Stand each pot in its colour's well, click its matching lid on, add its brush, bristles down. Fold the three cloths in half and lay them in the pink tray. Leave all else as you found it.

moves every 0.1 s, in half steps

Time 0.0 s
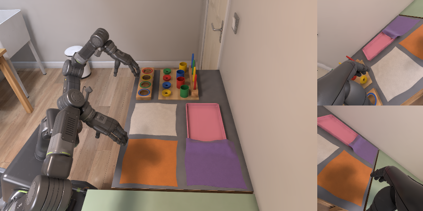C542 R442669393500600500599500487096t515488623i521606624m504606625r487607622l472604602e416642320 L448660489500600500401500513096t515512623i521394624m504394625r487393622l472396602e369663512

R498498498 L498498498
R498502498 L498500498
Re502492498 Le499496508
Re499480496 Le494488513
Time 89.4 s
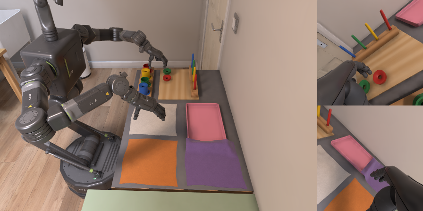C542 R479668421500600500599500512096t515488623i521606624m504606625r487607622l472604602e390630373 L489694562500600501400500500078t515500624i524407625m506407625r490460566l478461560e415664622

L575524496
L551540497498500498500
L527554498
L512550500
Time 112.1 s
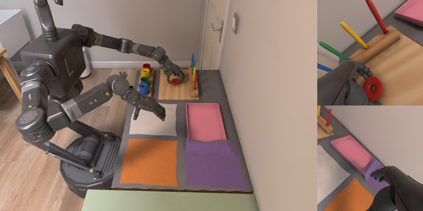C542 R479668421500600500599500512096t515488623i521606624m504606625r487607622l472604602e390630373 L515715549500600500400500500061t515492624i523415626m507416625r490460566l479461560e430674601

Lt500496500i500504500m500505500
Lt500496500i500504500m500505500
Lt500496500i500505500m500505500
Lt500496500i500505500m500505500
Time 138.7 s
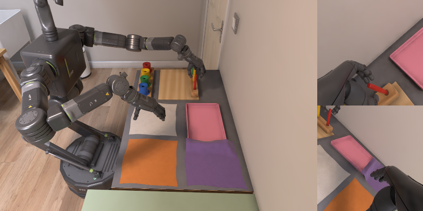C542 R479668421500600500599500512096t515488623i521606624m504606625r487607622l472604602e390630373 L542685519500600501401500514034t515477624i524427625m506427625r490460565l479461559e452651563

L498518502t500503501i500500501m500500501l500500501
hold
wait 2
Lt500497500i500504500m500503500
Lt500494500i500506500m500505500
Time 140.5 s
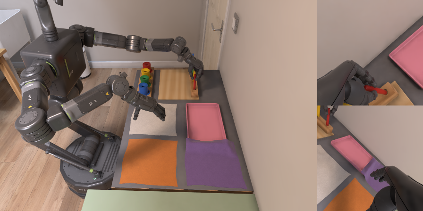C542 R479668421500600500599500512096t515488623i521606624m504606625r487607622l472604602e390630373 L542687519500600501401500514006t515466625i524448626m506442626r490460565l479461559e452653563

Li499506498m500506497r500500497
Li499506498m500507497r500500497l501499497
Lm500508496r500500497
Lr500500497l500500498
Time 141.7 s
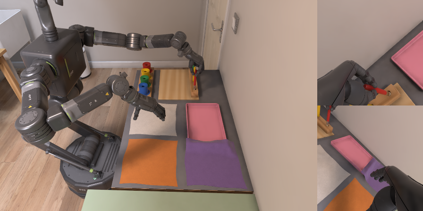C542 R479668421500600500599500512096t515488623i521606624m504606625r487607622l472604602e390630373 L542679519500600501401500514003t515464624i524449625m507442625r490459557l478459552e453649563

L498462502t502488496r500499499l500499499
L498470502
L498482502
hold
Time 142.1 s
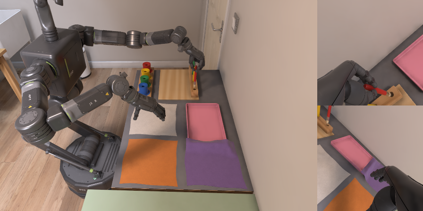C542 R479668421500600500599500512096t515488623i521606624m504606625r487607622l472604602e390630373 L542673519500600501401500514003t515464624i524449625m507442625r490458556l478458551e453645562

hold
hold
L486492510
L475488519
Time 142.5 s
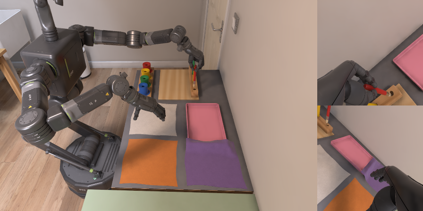C542 R479669421500600500599500512096t515488623i521606624m504606625r487607622l472604602e390630373 L542672519500600501401500514003t516464624i524449625m507442625r490458556l478458551e453646563

L465482533e493512551
L456478540e489510563
L442472552t502487496m499509496r500499499
L433472559t502485495i498505498
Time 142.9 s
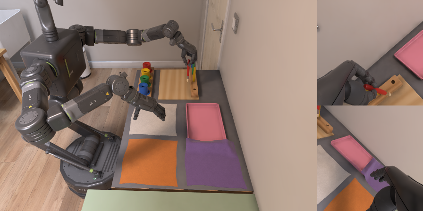C542 R479668421500600500599500512096t515488623i521606624m504606625r487607622l472604602e390630373 L531667529501600501401500514003t516464624i524449625m506442625r490457556l478458551e451649577

L430478567500498500500t502483494i498506497m499510495r500499500
L431486571500496502500
L433494575502496502500
L433494575502496502500i498506498
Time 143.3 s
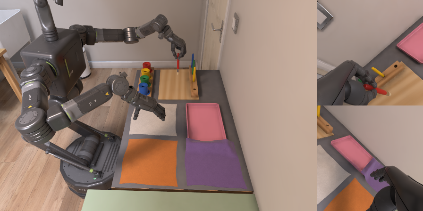C542 R479668421500600500599500512096t515488623i521606624m504606625r487607622l472604602e390630373 L518665541501600501401501512002t516463624i524449625m506442625r490457556l478458551e444653594

L433494575502496502500
L433494575502496502500
L431494575502494502500
L433494573
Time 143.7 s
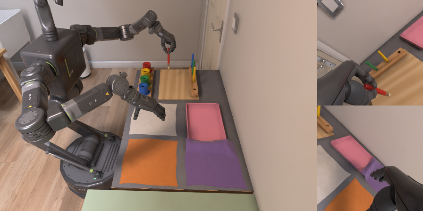C542 R479668421500600500599500512096t515488623i521606624m504606625r487607622l472604602e390630373 L502664559500600502400500508002t516463624i524449625m506442625r490457556l478458551e434655609

L433494575502496500500
L431496573502496500500e427482573
L426496566
L423498560500498502500
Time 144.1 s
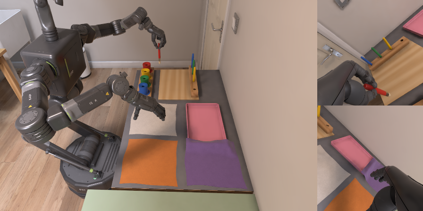C542 R479668422500600500599500512096t515488623i521606624m504606625r487607622l472604602e390630373 L487664574501600503400501506002t516463624i524449625m506442625r490457556l478458551e418652624

L420500551
L421502543
L429506530
L441510516
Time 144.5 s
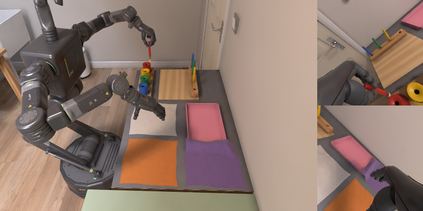C542 R479668422500600500599500512096t515488623i521606624m504606625r487607622l472604602e390630373 L473665582500600503400500505002t516463624i524449625m506442625r490457556l478458551e398641636

L457512506
L471510502
Lt501484495m500511495
L496500499
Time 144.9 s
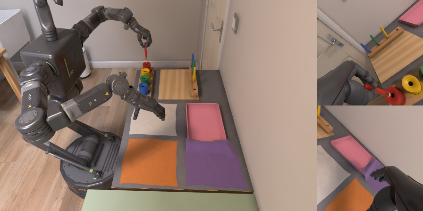C542 R479668421500600500599500512096t515488623i521606624m504606625r487607622l472604602e390630373 L467667582500600503400500505003t516463624i524449625m506442625r490457556l478458551e389633639

hold
hold
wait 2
L500496498
hold
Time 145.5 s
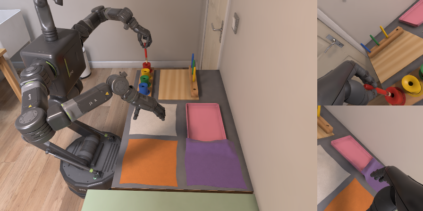C542 R479668422500600500599500512096t515488623i521606624m504606625r487607622l472604602e390630373 L467667583500600503400500505003t516463624i524449625m507442625r490457556l478458551e389633639

hold
L500498500
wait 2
L498504500
L496508499
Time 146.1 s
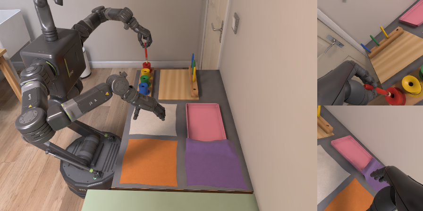C542 R479668422500600500599500512096t515488623i521606624m504606625r487607622l472604602e390630373 L467667582500600503400500505003t516463624i524449625m507442625r490457556l478458551e389633639

L496512499
L498514498
L500516498
L500516500
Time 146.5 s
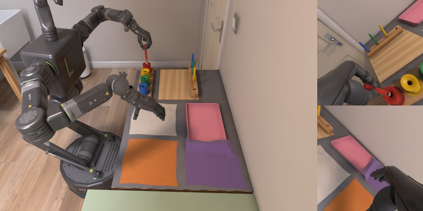C542 R479668422500600500599500512096t515488623i521606624m504606625r487607622l472604602e390630373 L467670582500600503400500505003t516463624i524449625m507442625r490457556l478458551e388633639

L500514500
L498516500
L498520500
L500522500i498505498
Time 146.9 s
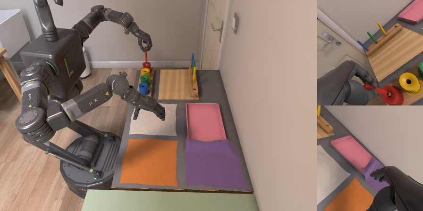C542 R479668422500600500599500512096t515488623i521606624m504606625r487607622l472604602e390630373 L467675582500600503400500505003t516463624i524449625m507442625r490457556l478458551e387632639

L500524500
L500528500
L500528500
L498526500
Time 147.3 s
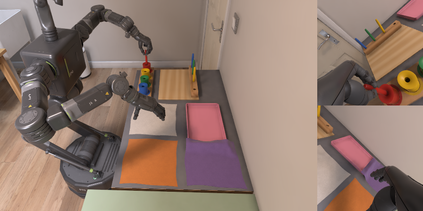C542 R479668422500600500599500512096t515488623i521606624m504606625r487607622l472604602e390630373 L467680583500600503400500505003t515463624i524449625m507442625r490457556l478458551e387632639

L498524500
L500520500
L500516498
L498512498
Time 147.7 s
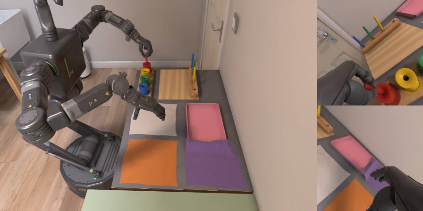C542 R479668422500600500599500512096t515488623i521606624m504606625r487607622l472604602e390630373 L467685583500600503400500505003t515463624i524449625m507442625r490457556l478458551e387632639

hold
L500500500
hold
hold
Lt500488496i499503499m499509496
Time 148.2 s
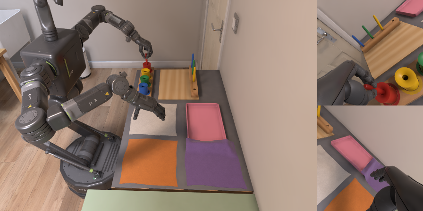C542 R479668422500600500599500512096t515488623i521606624m504606625r487607622l472604602e390630373 L467686583500600503400500505003t515463624i524449625m507442625r490457556l478458551e387632639

Lt500496499i500501500m500503499
Lt500501500i500499500m500499500
Lt500501500i500499500
Lt500502500i500498500m500498500
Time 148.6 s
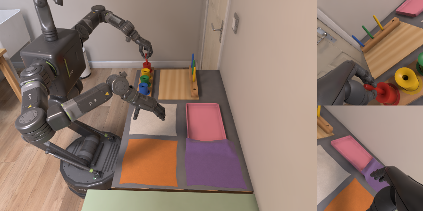C542 R479668422500600500599500512096t515488623i521606624m504606625r487607622l472604602e390630373 L467686583500600503400500505006t515465625i524448625m506440626r490457556l478458551e387632639

Lt500502500i500497500
Lt500505500i501492500m500495500r500501501l500501501
Lt500510499i500486500m500490499r500500503l501502504
Lt500514500i500483500m500486500r500502506l500501503
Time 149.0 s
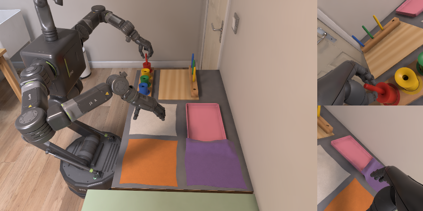C542 R479668422500600500599500512096t515488623i521606624m504606625r487607622l472604602e390630373 L467686583500600503400500505018t515470624i524440625m506434626r490458557l478459552e387632639

Lt500513500i499484500m500487500r500501503l501502505
Lm500494500r500503504l500500503
Li500495500r500502504l500500503
Ll500500502
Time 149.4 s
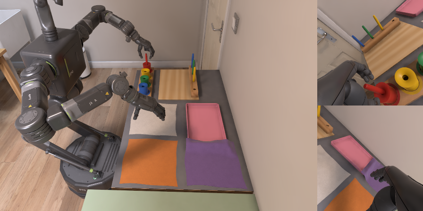C542 R479668422500600500599500512096t515488623i521606624m504606625r487607622l472604602e390630373 L467686583500600503400500505044t515483624i524424625m506423625r490461563l478460557e387632639

hold
Lr500499501
Lr500499501l501500501
Lr500499501
Ll500501501
Ll500501501
L498496500
L498484500
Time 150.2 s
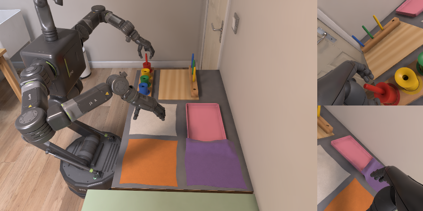C542 R479668422500600500599500512096t515488623i521606624m504606625r487607622l472604602e390630373 L467686583500600503400500505045t515483624i524424625m506423625r490460566l479461560e387632639

L500470498
L498452498
L502442498
L523448493
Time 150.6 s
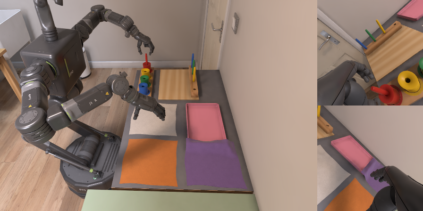C542 R479668422500600500599500512096t515488623i521606624m504606625r487607622l472604602e390630373 L467677582500600503400500505045t515483624i524424625m506423625r490460566l479461560e387632639

L549462485500502500500
L572480476e592592464
L587494472500502500500e600582451
L593500469500504500500e595564445
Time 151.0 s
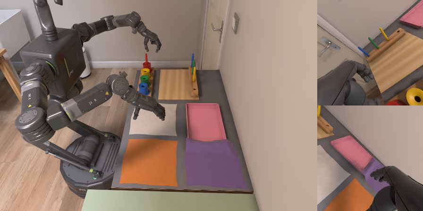C542 R479668422500600500599500512096t515488623i521606624m504606625r487607622l472604602e390629373 L479672579500600502400500506045t515483624i524424625m506423625r490460566l479461560e405649632

L593500471500504500500
L589498470
L589500470500502498500
L589500472498504498500
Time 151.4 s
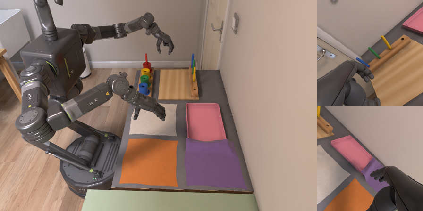C542 R479668421500600500599500512096t515488623i521606624m504606625r487607622l472604602e390629373 L501673571499600502400499509045t515483624i524424625m506423625r490460566l479461560e423657619

L591500472498504498500
L591500472
L591500472500502498500
L590498474500504498500
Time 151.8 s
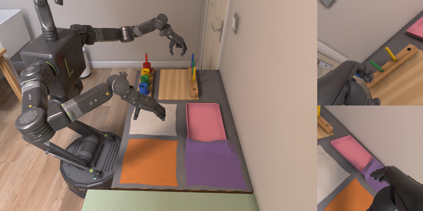C542 R479668421500600500599500512096t515488623i521606624m504606625r487607622l472604602e390629373 L521673565499600501401498512045t515483624i524424625m506423625r490460566l479461560e436656605

L588500474
L580502479499502496500
L567506483
L550510491
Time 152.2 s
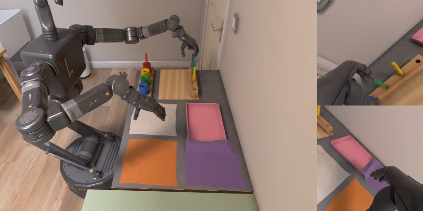C542 R479669421500600500599500512096t515488623i521606624m504606625r487607622l472604602e390629373 L538674560499600500401499514045t515483624i524424625m506423625r490460566l479461560e446651590

L535512497
L522508501
L514504502
hold
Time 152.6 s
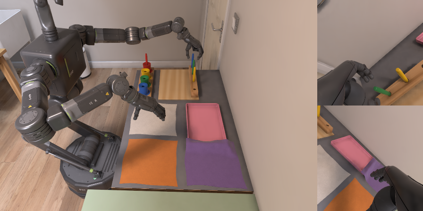C542 R479668421500600500599500512096t515488623i521606624m504606625r487607622l472604602e390629373 L544676559500600500401500514045t515483624i524424625m506423625r490460566l479461560e448649585

L500500502
hold
hold
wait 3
L496498501
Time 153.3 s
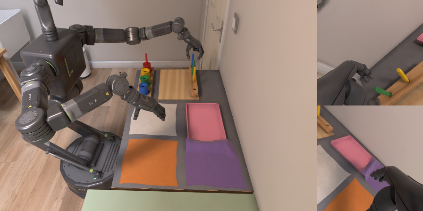C542 R479668421500600500599500512096t515488623i521606624m504606625r487607622l472604602e390629373 L544676559500600500401500514045t515483624i524424625m506423625r490460566l479461560e448650585

hold
hold
hold
L498510502t500497500i500502500m500502500
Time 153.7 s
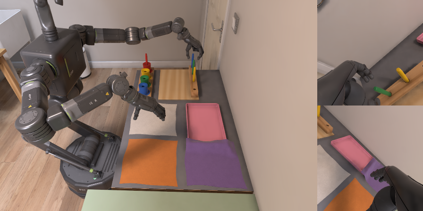C542 R479668421500600500599500512096t515488623i521606624m504606625r487607622l472604602e390629373 L544676559500600500401500514045t515483624i524424625m506423625r490460566l479461560e448650585

L498524502t500492499i500504499m500504499r500500498l500499498
L497532504t500498500i500501500m500501500r499500500l501500500
L497534504t500494499i500503499m500503499r500500499l500500499
L498532502t500501500i500501500m500501500r500500501l500500501
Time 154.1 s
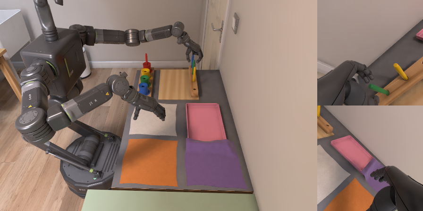C542 R479668421500600500599500512096t515488623i521606624m504606625r487607622l472604602e390629373 L544684560500600500401500514035t515477624i524427625m506427625r490460565l479461559e447653586

L498528502t500497500i500502500m500502500
L498516502t500502501i500500501m500500501
hold
Lt500502500
hold
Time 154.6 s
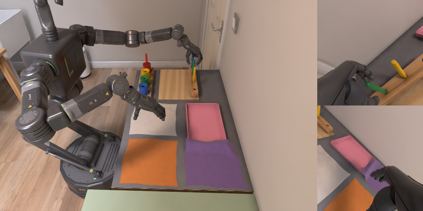C542 R479668421500600500599500512096t515488623i521606624m504606625r487607622l472604602e390629373 L544687560500600500401500514037t515479624i524427626m506427626r490460566l478461560e447655586

Lt500496500i500504500m500503500
Lt500495500i500506500m500506500
Lt500495500i500506500
Lt500495500i500506500m500506500
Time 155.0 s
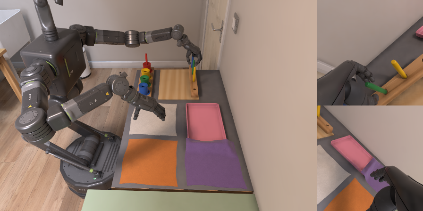C542 R479668421500600500599500512096t515488623i521606624m504606625r487607622l472604602e390629373 L544687560500600500401500514026t515474624i524433626m506432626r490460566l478461560e447655586

Lt500496500i500506500m500506500
Lt500496500i500506500m500506500
Lt500496500i500506500m500506500
Lt500496500i500506500m500506500
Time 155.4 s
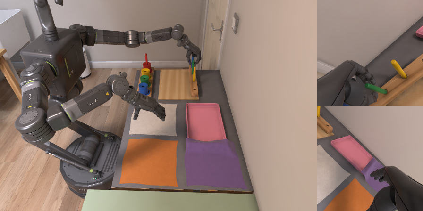C542 R479668421500600500599500512096t515488623i521606624m504606625r487607622l472604602e390629373 L544687560500600500401500514015t515470624i524440626m506439626r490460566l478461560e447655586

Lt500495500i500507500m500506500
Lt500495500i500507500m500506500
Lt499500500i500504500m500506500
Lt500493498i499504498m500503498
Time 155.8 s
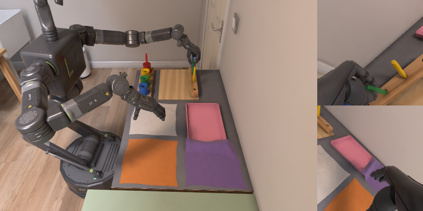C542 R479668421500600500599500512096t515488623i521606624m504606625r487607622l472604602e390629373 L544687560500600500401500514008t515468625i525446627m507446627r490460566l478461560e447655586

Lt501486495i498506497m499505496r500500497l500500497
Lt502482494i498506497m499505496l501500497
Li498507497r500500497
Li498509497m500508497r500500497l501499498
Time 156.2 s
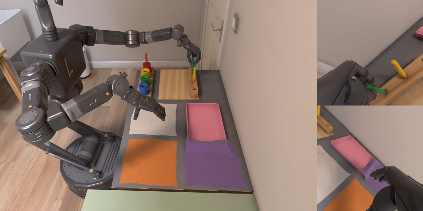C542 R479668421500600500599500512096t515488623i521606624m504606625r487607622l472604602e390629373 L544687560500600500401500514005t515465624i524446626m506445625r490460563l479461557e447655586

Ll501500498
Lt502484495m500508496r500500497l500500498
Lr500500497l500500498
Lt502483494i497509496l500500498
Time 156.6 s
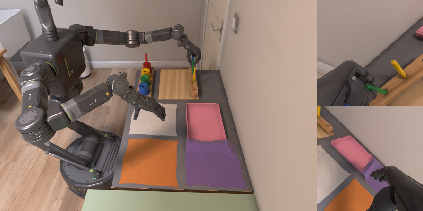C542 R479668421500600500599500512096t515488623i521606624m504606625r487607622l472604602e390629373 L544687560500600500401500514005t515465624i525447626m507445626r490460559l479460554e447655586

L498490500m499509496r500499497l500499498
L498478500t502482494l500499498
L498464500
L496456501e510474501
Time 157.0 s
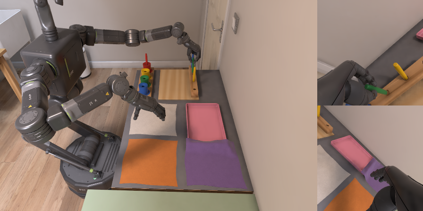C542 R479668421500600500599500512096t515488623i521606624m504606625r487607622l472604602e390629373 L544683560500600500401500514004t515465624i524446626m506445626r490459557l478459552e447654586

L498454500r499499499l500499499
L498456502500500502500
L498460500
L498468502t502483494r500498500
